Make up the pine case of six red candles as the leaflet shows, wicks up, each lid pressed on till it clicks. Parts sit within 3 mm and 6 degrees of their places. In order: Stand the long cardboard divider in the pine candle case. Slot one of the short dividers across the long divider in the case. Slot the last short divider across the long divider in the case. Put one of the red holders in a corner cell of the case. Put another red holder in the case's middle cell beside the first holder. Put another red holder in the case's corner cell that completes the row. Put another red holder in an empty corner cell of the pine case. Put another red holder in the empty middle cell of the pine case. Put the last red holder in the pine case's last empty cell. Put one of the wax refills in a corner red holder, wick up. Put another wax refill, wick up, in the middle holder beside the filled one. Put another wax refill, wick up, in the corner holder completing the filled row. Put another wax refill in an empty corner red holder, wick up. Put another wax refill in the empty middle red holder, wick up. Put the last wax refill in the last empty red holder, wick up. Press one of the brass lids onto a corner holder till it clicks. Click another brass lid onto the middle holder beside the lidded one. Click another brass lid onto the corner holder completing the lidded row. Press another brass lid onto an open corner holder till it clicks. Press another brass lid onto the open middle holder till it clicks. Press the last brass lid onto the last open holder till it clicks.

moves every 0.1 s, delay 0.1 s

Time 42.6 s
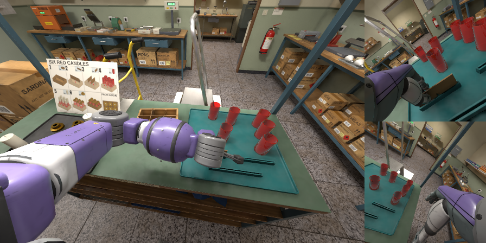C545 R609548280500600500532500595096t515488623i521606624m504606625r487607622e619526189 L525611318501600509485509402001t515463625i524447626m506447626r490460566e447566309

L500495500t502479491i497510495m499507495r500500497
L500485500t503478491i497511495m499508495e501491505
L497474503500502500500i497512495m499509496r500500497e496484508
L492466508499507500500r500500497e486479509
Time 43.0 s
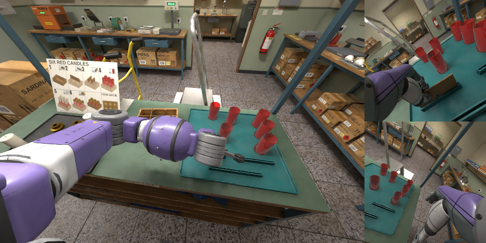C545 R609548280500600500532500595096t515488623i521606624m504606625r487607622e619526189 L525608318501600509485509402000t515460624i523448626m506447624r490460564e447565310

L485468515499511500500e472477507
L480478520500516500500r500500497e459478501
L478489523500518500500e453480495
L476492525500519500500
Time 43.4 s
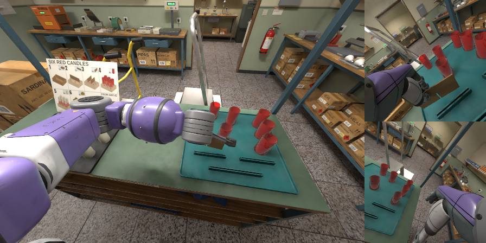C545 R609548280500600500532500595096t515488623i521606624m504606625r487607622e619526189 L519596324502600508470508405000t515460624i524448626m506447625r490460560e436556312

L476493525500519500500r500499497
L477494524499519499500
L476494525499519499500
L476494525500519499500r500499499
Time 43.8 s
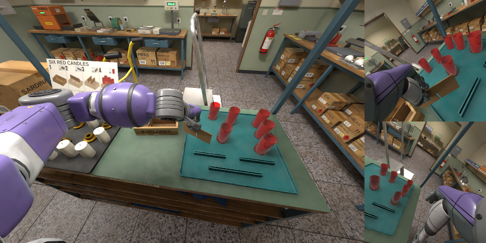C545 R609548280500600500532500595096t515488623i521606624m504606625r487607622e619526189 L509593335504600507444508418000t515460624i524448626m506447625r490459557e417548308

L476495526500519500500
L476496526500519500500
L477497525500519499500
L476498526500520499500
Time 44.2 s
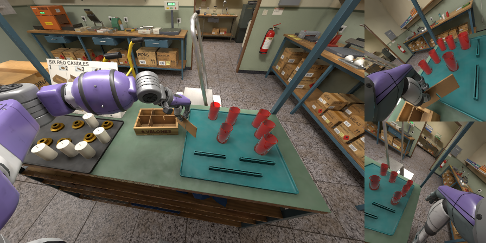C545 R609548280500600500532500595096t515488623i521606624m504606625r487607622e619526189 L499591345506600505423508437000t515460624i524448626m506447625r490458556e406542302

L475498526500520500500
L476499526500519500500
L477499525500519500500
L477500525500519500500
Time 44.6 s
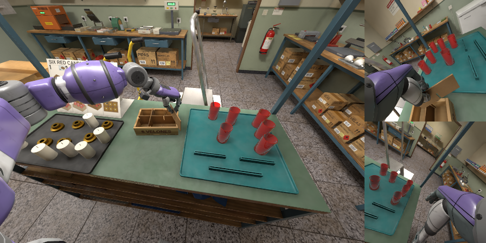C545 R609548280500600500532500595096t515488623i521606624m504606625r487607622e619526189 L487590358508600502407508464000t515460624i524448626m506447625r490458556e405541302

L478500523501518500500e514501510
L478501523501518500500
L482502519501516500500
L488505513500511500500
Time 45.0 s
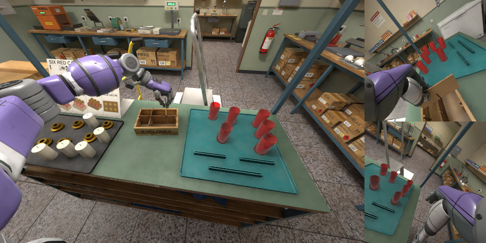C545 R609548280500600500532500595096t515488623i521606624m504606625r487607622e619526189 L479590367509600501401509487000t515460624i524448626m506447625r490458556e410542305

L493505508500506501500
L496503504500503501500
hold
hold
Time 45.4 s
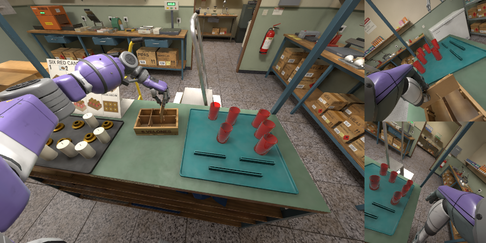C545 R609549280500600500532500595096t515488623i521606624m504606625r487607622e619526189 L475591371509600499400509499000t515460624i524448626m506447625r490458556e416543308

hold
hold
L501501500500498499500
L501502500500496498500
L501505500500497499500
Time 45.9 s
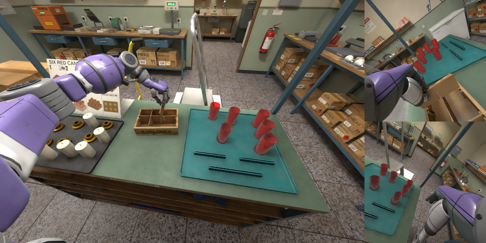C545 R609549280500600500532500595096t515488623i521606624m504606625r487607622e619526189 L475592371509600500400509498000t515460624i524448626m506447625r490458556e415543308

L500506501
L500509501499500500500
L500511501
L500511500498500500500
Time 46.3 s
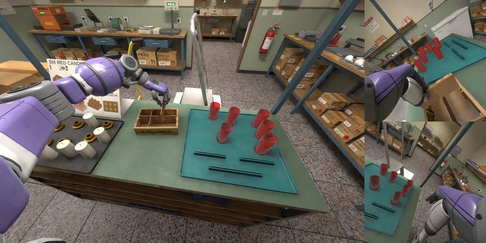C545 R609549280500600500532500595096t515488623i521606624m504606625r487607622e619526189 L475594371510599499401510495000t515460624i524448626m506447625r490458556e415544308

L500508500
L500507500
L500507500
L500505501
